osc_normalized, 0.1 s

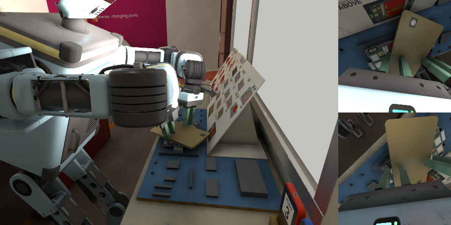R 372 25 72, 12 21 -97, 42 88 24, 24. L 429 124 72, -12 -20 -97, -48 -84 24, 24. Base. Camera 491 -656 460, -16 90 -40, 99 15 -4

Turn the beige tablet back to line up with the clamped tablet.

[0.004, 0.005, 0.005, -0.001, 0.013, -0.026, 0.56, 0.003, -0.005, -0.001, -0.006, 0.000, -0.011, 0.57, 0.000, 0.000, 0.000]
